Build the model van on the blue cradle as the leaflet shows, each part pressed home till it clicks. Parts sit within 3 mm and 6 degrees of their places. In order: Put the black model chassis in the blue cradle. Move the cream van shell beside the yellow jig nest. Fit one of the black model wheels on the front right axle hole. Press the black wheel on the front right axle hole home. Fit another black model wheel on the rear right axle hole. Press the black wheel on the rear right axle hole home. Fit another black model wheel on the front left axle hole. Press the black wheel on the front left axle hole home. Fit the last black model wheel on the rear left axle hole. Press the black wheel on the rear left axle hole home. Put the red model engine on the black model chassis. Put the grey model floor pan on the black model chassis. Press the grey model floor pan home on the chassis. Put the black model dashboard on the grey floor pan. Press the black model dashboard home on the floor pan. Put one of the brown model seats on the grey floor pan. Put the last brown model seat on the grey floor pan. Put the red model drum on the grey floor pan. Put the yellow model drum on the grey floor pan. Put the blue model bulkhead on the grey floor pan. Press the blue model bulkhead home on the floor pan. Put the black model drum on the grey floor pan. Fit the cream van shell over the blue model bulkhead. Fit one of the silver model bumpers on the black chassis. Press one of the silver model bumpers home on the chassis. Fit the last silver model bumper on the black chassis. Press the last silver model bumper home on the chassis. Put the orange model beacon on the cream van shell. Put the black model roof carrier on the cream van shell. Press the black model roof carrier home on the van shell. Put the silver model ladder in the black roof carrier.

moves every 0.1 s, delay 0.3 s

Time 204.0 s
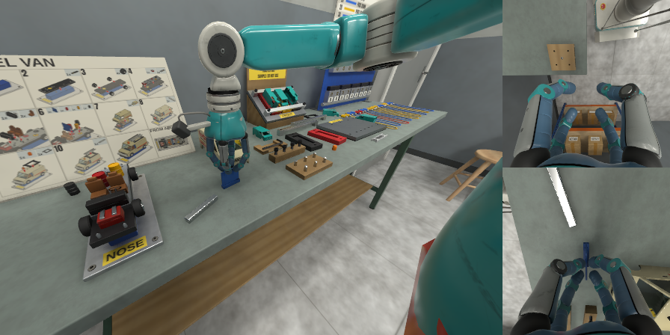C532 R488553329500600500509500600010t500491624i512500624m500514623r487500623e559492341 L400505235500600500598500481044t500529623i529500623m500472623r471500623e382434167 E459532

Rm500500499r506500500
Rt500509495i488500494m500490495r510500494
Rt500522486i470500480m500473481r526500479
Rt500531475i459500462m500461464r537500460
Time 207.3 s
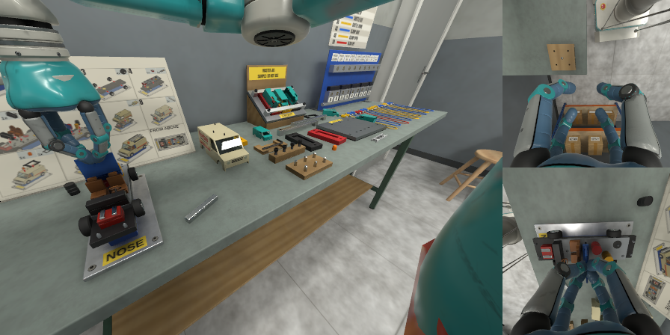C532 R437534308498600502521499598001t500495623i508500623m500508622r494500623e508484324 L400505235500600500598500481044t500529623i529500623m500472623r471500623e382434167 E459532

R501499499
hold
hold
hold
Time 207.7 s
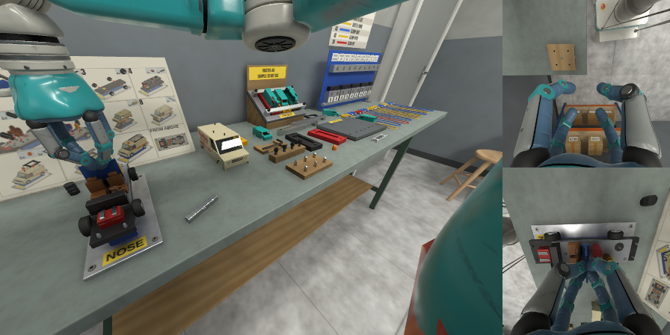C532 R437536308498600502521499598001t500495623i508500623m500508622r494500623e508484324 L400505235500600500598500481044t500529623i529500623m500472623r471500623e382434167 E459532

R500497499500500501500i460499457r539499454
R500498499i460499457r539499454
R501501500i460499457r539499454
R501503500i460499457r539499454
R500503500i460499457r539499454
R500503499i460499457r539499454
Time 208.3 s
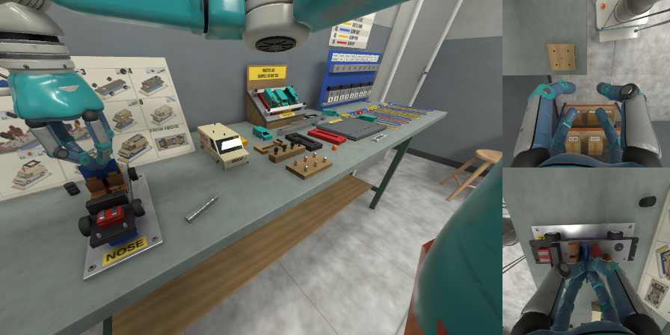C532 R436536308497600502521499598001t500495623i508500623m500508622r494500623e508485324 L400505235500600500598500481044t500529623i529500623m500472623r471500623e382434167 E459532

R500504499i460499457r539499454
R500505499i460498457r539499454
R500506499t500531473i460498457r539499454
R500506499i460498457r539499454
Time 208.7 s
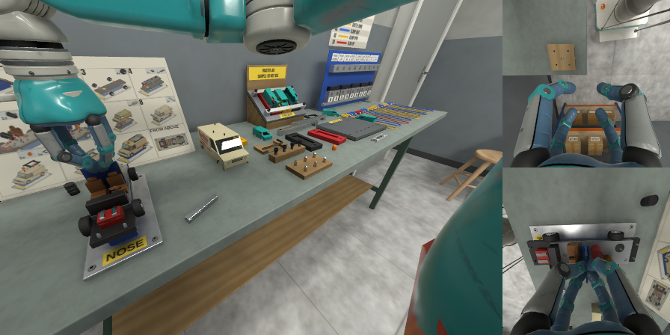C532 R436538308497600502521499598001t500495623i508500623m500508622r494500623e508485324 L400505235500600500598500481044t500529623i529500623m500472623r471500623e382434167 E459532

Ri460498458r539499454
Ri460498458r539499454
Ri460498458r539498454
Ri460498458r539498454
